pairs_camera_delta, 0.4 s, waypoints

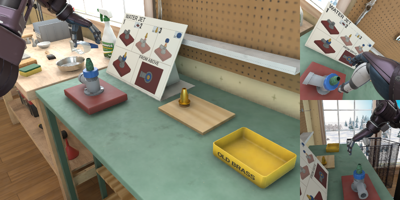R -237 -214 1038, 7 88 47, 93 -23 28, 68, tips 13 0 105, 18 80 106, 3 82 105, -10 82 102, -24 83 89. Base. Camera 515, -7 -88 -47

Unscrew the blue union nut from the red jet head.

position x=+2 y=+39 z=+17 rotation rx=+2.0 ry=+25.5 rz=+13.6 grip=+4 thumb thumb_x=+0 thumb_y=-3 thumb_z=-1 index index_x=+0 index_y=+1 index_z=-1 middle middle_x=+0 middle_y=-1 middle_z=+0 ring ring_x=+0 ring_y=+0 ring_z=+0 little little_x=+0 little_y=+0 little_z=+0 | base forward=+0 left=+0 turn_left=+0.0
